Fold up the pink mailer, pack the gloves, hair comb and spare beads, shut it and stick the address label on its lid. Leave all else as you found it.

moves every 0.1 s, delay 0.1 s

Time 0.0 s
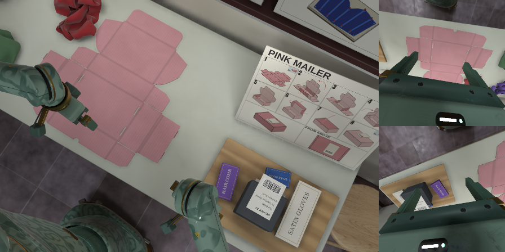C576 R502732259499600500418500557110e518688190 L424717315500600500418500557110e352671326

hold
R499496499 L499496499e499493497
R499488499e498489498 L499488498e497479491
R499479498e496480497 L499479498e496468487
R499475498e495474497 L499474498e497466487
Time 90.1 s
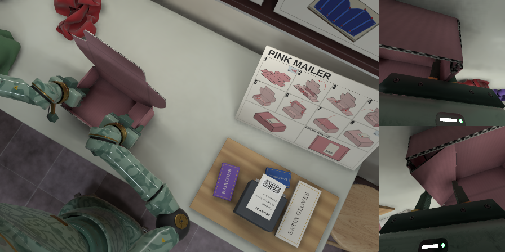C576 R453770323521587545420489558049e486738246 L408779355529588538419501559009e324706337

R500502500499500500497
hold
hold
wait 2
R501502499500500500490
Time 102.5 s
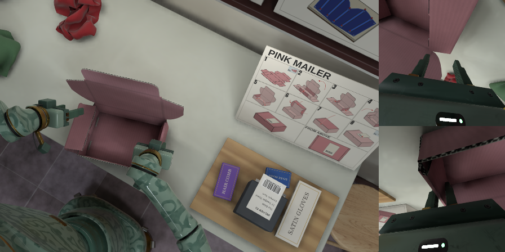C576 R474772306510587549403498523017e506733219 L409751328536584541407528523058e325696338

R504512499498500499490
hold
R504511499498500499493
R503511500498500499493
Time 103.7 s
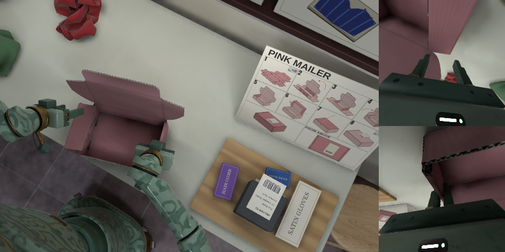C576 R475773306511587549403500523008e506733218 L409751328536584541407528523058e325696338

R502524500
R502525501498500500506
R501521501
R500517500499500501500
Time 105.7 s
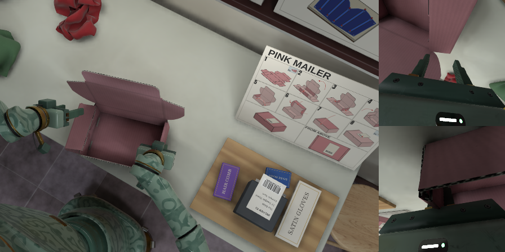C576 R476780305512589545403501523009e505735219 L409751328536584541407528523058e325696338

hold
hold
hold
hold
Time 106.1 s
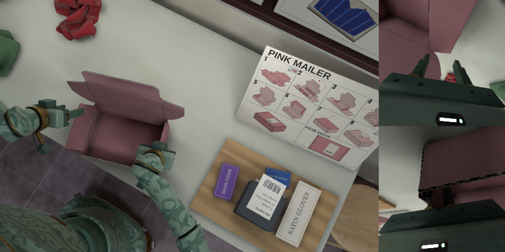C576 R476780305512589544403501523009e505735219 L409751328536584541407528523058e325696338

hold
hold
hold
hold
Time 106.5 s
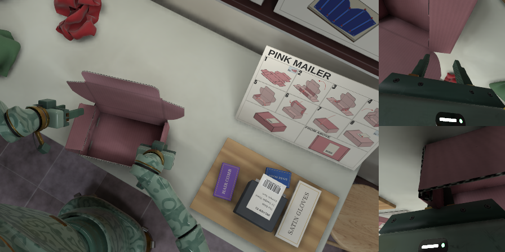C576 R476780305512589544403501523009e505735219 L409751328536584541407528523058e325696338

hold
hold
hold
hold
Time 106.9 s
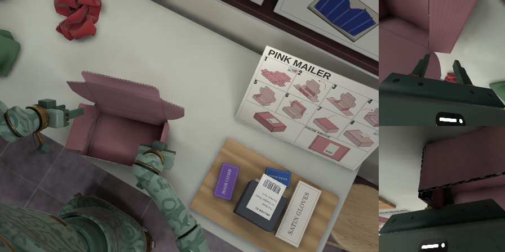C576 R476780305512589544403501523009e505735219 L409751328536584541407528523058e325696338

R500517502
hold
hold
hold
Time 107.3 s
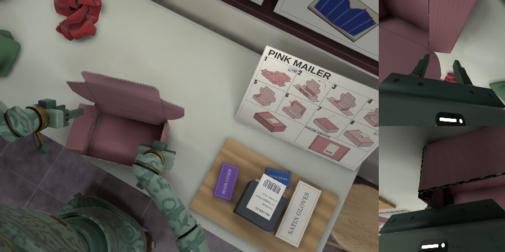C576 R476780305512589544403501523010e505735219 L409751328536584541407528523058e325696338

hold
hold
hold
hold
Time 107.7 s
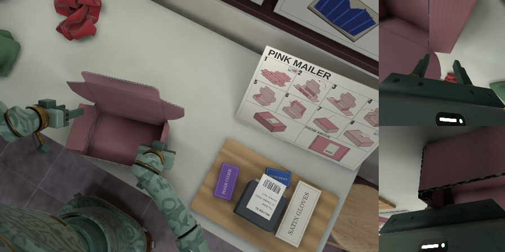C576 R476780305512589544403501523010e505735219 L409751328536584541407528523058e325696338

hold
hold
hold
hold
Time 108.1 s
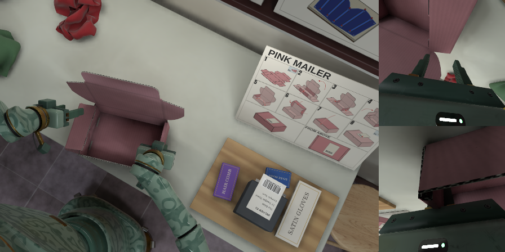C576 R476780305512589544403501523010e505735219 L409751328536584541407528523058e325696338

hold
hold
hold
hold
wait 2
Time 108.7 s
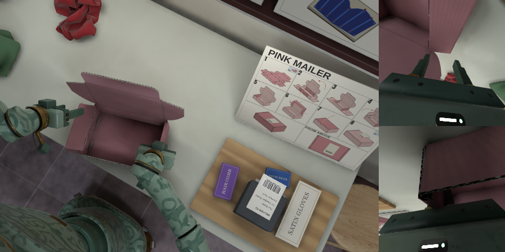C576 R476780305511589544403501523010e505735219 L409751328536584541407528523058e325696338

R500517502504500500500
hold
hold
hold
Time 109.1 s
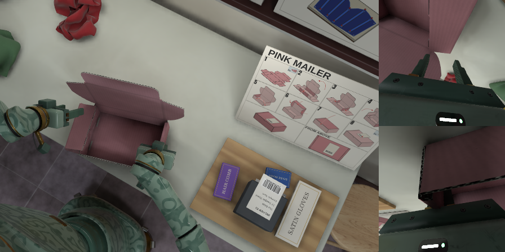C576 R476780305511589544403501523010e505735219 L409751328536584541407528523058e325696338

hold
hold
hold
hold
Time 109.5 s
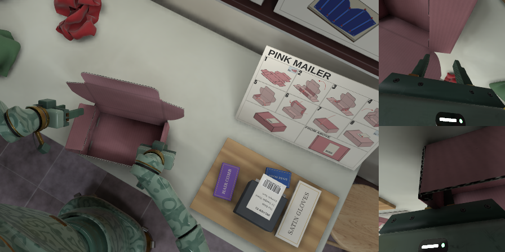C576 R476780305511589544403501523010e505735219 L409751328536584541407528523058e325696338

hold
hold
hold
hold
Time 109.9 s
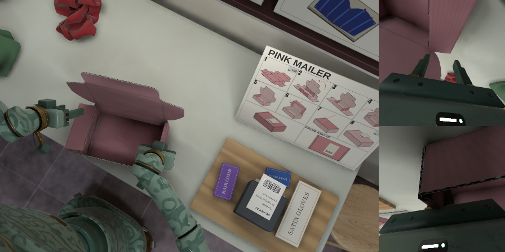C576 R476780305511589544403501523010e505735219 L409751328536584541407528523058e325696338

hold
R500516502504500500506
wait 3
R500512502
R500507502
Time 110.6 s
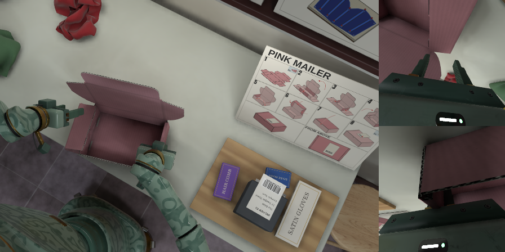C576 R476781305511589544403500523009e505735219 L409751328536584541407528523058e325696338

R500503501
R499499502 L500500501
R498499506 L495502505499500497500
R497499511503501500500 L490505509499501494500
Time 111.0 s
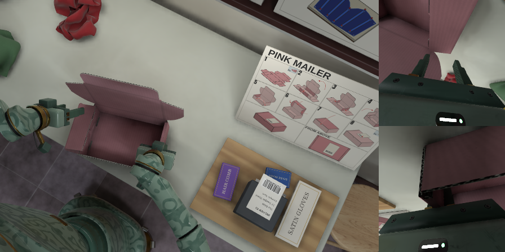C576 R475780305511588546403500523010e505735218 L409751328536584541407528523058e325696338

R495500517502502500500 L487506512498501492500
R493501520502502500500 L488506513498501492500
R494501520501502500500 L488506512498501492500
R494501519501502500500 L488506512498501492500
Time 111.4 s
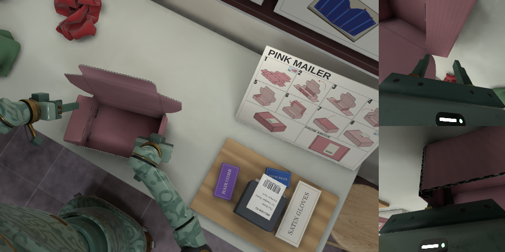C576 R473780312512588546403500525010e502736224 L404753333545580538411539524058e312700335

R495501515502502500500 L488506512498501491500
R497501510 L488506511498501492500
R499501505 L492503507499501495500
L498501503
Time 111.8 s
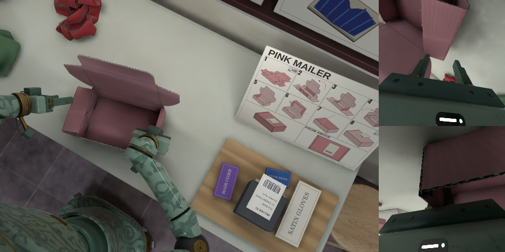C576 R472780317513588546404500527009e499737229 L400755338555576535416550523058e299703329

hold
hold
R500501501
hold
R500502501501500500490 L504506498499500498506
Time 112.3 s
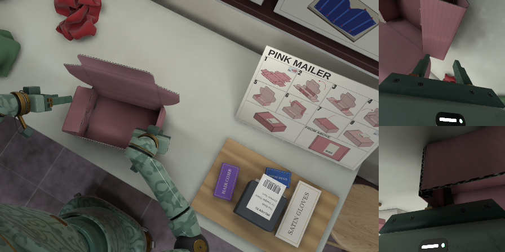C576 R472780318513588546404500527009e499737230 L400755338556575535417550524058e297703328

R500505501 L512517495498500493500
R500506501 L518522493497500491500e509515503
L519521494498500494500
L518513495
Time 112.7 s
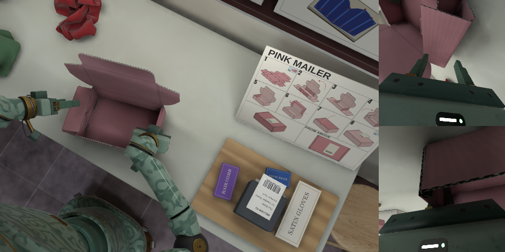C576 R472780318512589544404500527009e499737231 L405761337562571533421558522064e299707328

L515503496501500502500
L514496496502500504496
L515494496502500506500
L516496496502500507500
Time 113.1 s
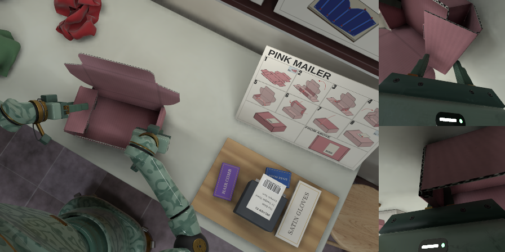C576 R472780318512589544404500527009e499737231 L411763335560573534420555523060e307710332

L516498496502500508500
L514501496502500510496
L511504497503500512500
L508508498504500514496
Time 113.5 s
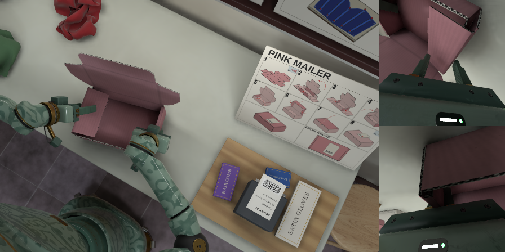C576 R472780318513589544404500527009e499737231 L417762333550579536413543525056e320709336

L504512499504500517500e537491505
L501512499504500516491
L499509500503500512500
R500504501 L499509499502500509500
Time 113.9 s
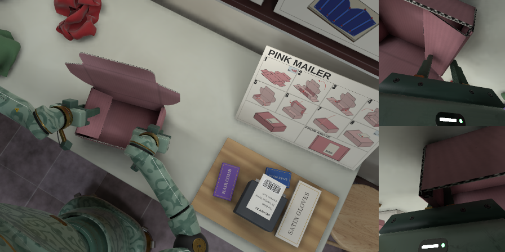C576 R472780318513589543404500527009e499736231 L418766333531585542406522527044e334705338

L499508500502499508500
L499507501502500507489
L498506501501500506500
L499506500501500505500
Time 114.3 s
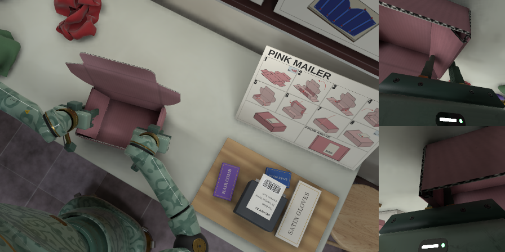C576 R472780318513589543404500527009e499736231 L417769333522587545404510527033e340705338

L498506500501500505500
L496505501501500505488
L495505502501500504500
L495505501500500503490
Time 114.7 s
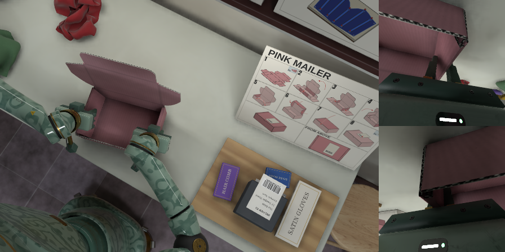C576 R472780318513589543404501527009e499736231 L416771333515587547404502527022e343705338

L494504502500500502490
L496504501500500500493
L497503501500500500488
hold
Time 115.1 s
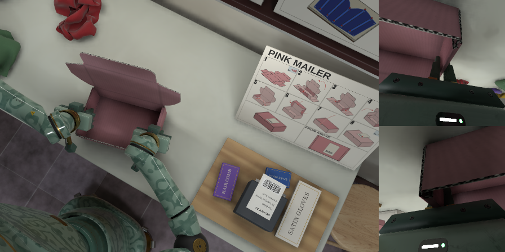C576 R472780318513589543404500527009e499736231 L414772334514587547404501527009e343705338

hold
hold
hold
hold
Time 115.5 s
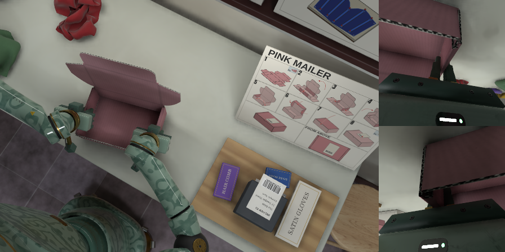C576 R472780318513589543404500527009e499736231 L414772334514587547404501527008e343705338

hold
hold
L499505500500499500508
L499509499
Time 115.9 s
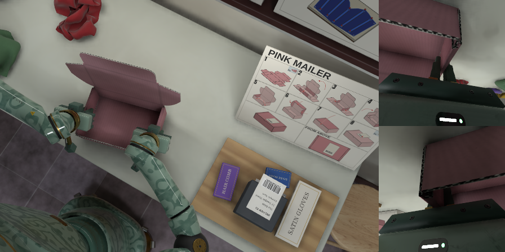C576 R472780318513589543404500527009e499736231 L414772334514587547404501527008e343705338

L499513498
L499515499499500501508
L499516500
L500515500
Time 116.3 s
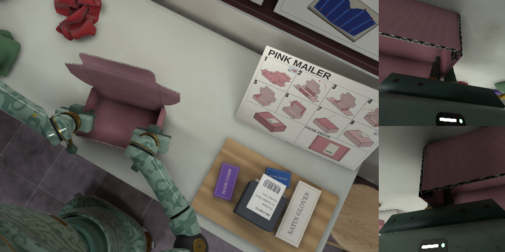C576 R472780318513589544404500527009e499736231 L414776333514587547404501527009e343707337

L500514500
L499512500
L499513500
L500514501
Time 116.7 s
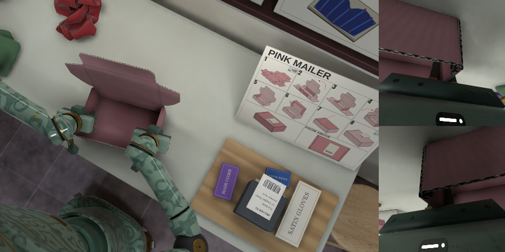C576 R472780318513589544404500527009e499736231 L414779333514588546404501527009e343709337

L500514501
L499514502
L499513502503500500508
hold
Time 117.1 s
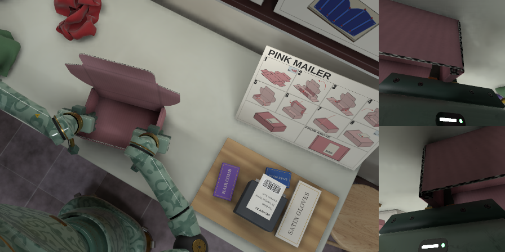C576 R472780318513589544404500527009e499737231 L414780333513589544404501527010e343710337

hold
hold
hold
hold
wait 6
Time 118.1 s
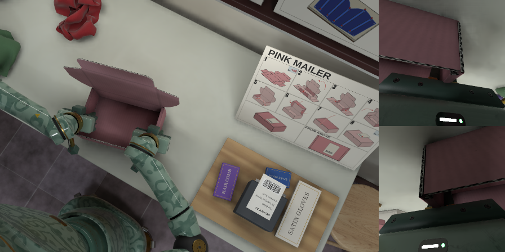C576 R472780317513589544404500527009e499737230 L414780333513589544404501527010e343710337

hold
hold
hold
hold
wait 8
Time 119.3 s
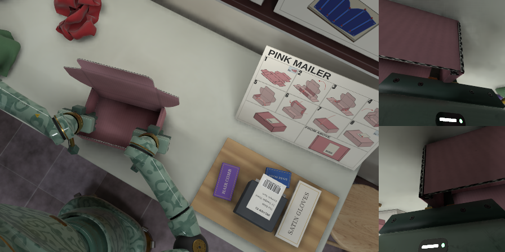C576 R472780317513589544404500527009e499737230 L414780333513589544404501527010e343710337

hold
hold
R500504501503500500506 L500513503504500499506
L500514503
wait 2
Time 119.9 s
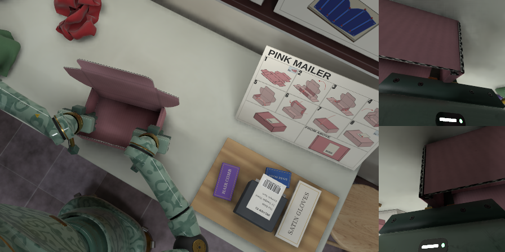C576 R472780317513589545404500527009e499737230 L414780333513589544404501527009e343710337

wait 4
R500503502 L500510502
R500502502 L500506501
R500501502 L500502501
R500500501503500500521 L500498500504500500521
hold
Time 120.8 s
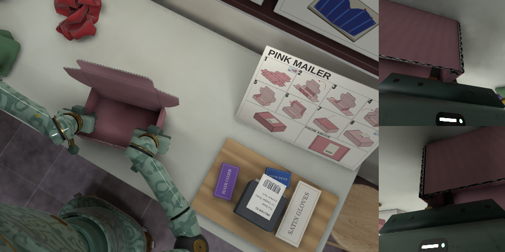C576 R472780318513588545404500527009e499737230 L414779333513589544404501526010e343710337

L501500500
L500501500
hold
hold
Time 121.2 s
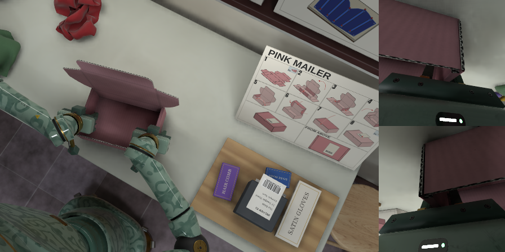C576 R472779318513588546404500527030e499737230 L414779333513588546404500527030e344709337

R500493500 L500492500
R500481500 L500480500
R500465500 L500464500e497475504
R500455499 L500455499500500499500e498467503
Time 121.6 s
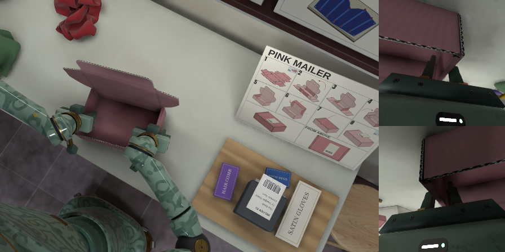C576 R472774318513587547404499527030e500736230 L414773333513587547404500527030e344707337

R500450499 L500450500e497464502
R499453497 L500452500e497467500
R494474483 L500469499
R489496468
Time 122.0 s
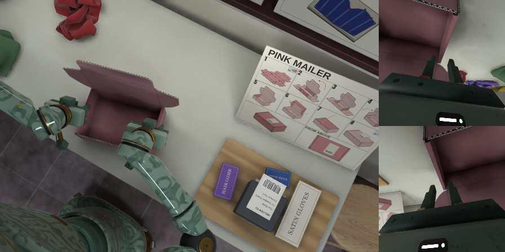C576 R472755317513587547404499527030e503726234 L414754333514587547404501527030e342693338

R486510459
R487511461 L500500500
R491508474499500500500
hold
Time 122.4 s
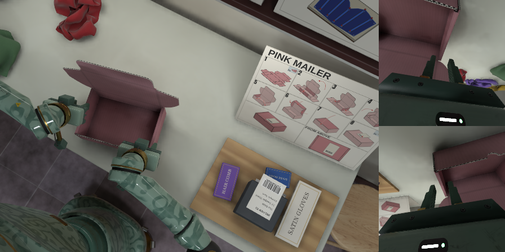C576 R466758302513587548404499527030e507726226 L414753333513587547404501527030e342691338

hold
hold
hold
hold
R500498499 L500498500
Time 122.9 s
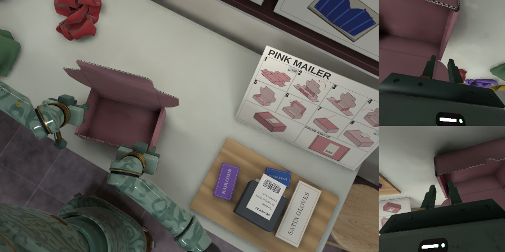C576 R466758301513587547404500527030e507727225 L414753333513587547404501527030e342691338

R500493499e502488500 L500493500e500490498
R499486499e501478499 L500485500e499480496
R499478499e499472498 L499478499e498473494
R499473499e499470498 L499473498e498470494
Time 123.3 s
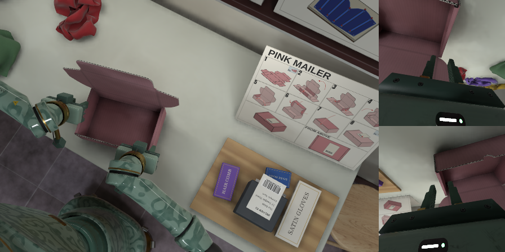C576 R466754301513587547404500527030e508722225 L414749333513587547404501527030e342687337

R500474499e499471498 L499474499e498472494
R500477500500500499500e498475497 L500478500e498476495
R500478500e497475497 L500478500e498476495
R499478500e497475496 L500478499e499476495
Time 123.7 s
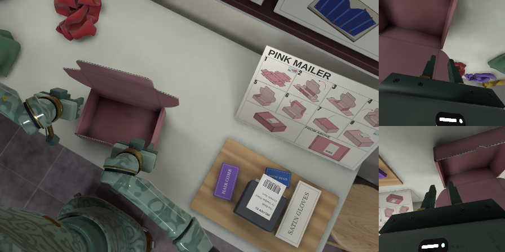C576 R466744301514587547404500527030e507710224 L414738333513587547404500527030e341675335

R499477499e498474496 L500477499e499475495
R500477499e498474496 L500477500e498475495
R500476500e498474497 L500476500e498475495
R500477500e498475497 L499477500e498476496
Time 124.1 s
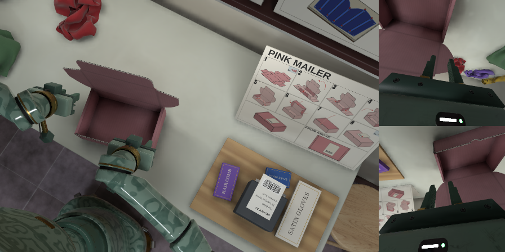C576 R466734301514587547404500527030e506699222 L414728333513587547404501527030e340665333

R500479500e498476497 L499479499e499477496
R500482500e498477497 L499482500e499479496
R500486500500500501500e498481497 L500486500e500483497
Re498489498 Le500490498
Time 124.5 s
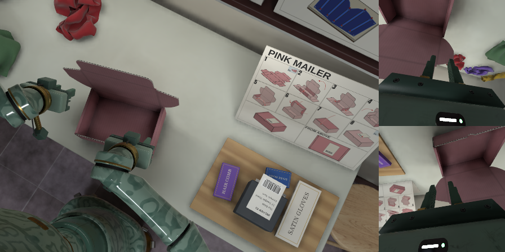C576 R466726301514587547404500527030e505689221 L414720333513587547404500527030e340655331

hold
hold
hold
hold
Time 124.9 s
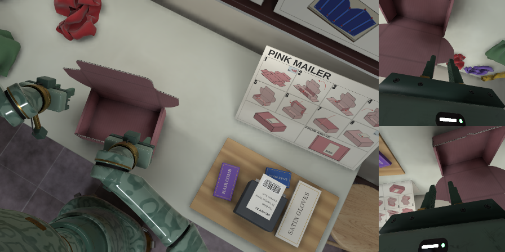C576 R466725301513587547404500527030e504686221 L414720333513587547404501527030e340653331

hold
B501496506
B504487519
B509476536
R502500499 B513467551
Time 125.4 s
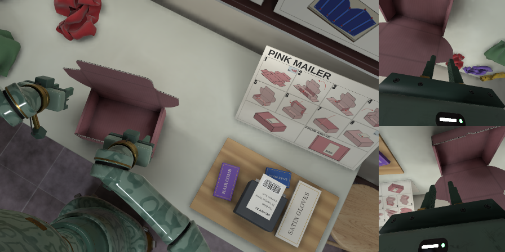C576 R466725302512587547403500525030e507686223 L413719333513587547403501524030e340653329

B515459562
B517455568
B517454570
B516457566
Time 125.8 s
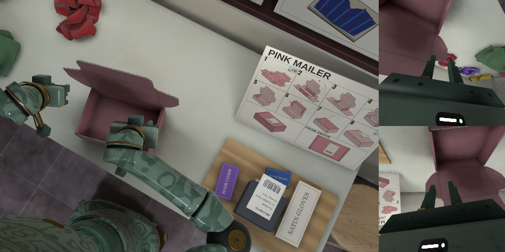C576 R467725313504587548400500509030e520686242 L410719335504587548400501508030e338653319

B514463557
B511472543
B506482526
hold
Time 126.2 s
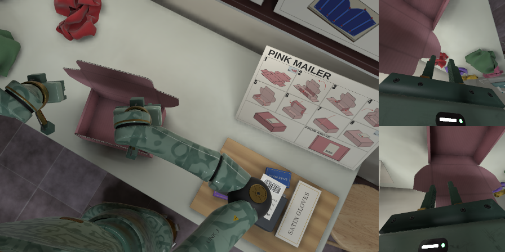C576 R466725324496587548400499492030e530686262 L407719336496587548400500491030e337652308

hold
hold
hold
hold
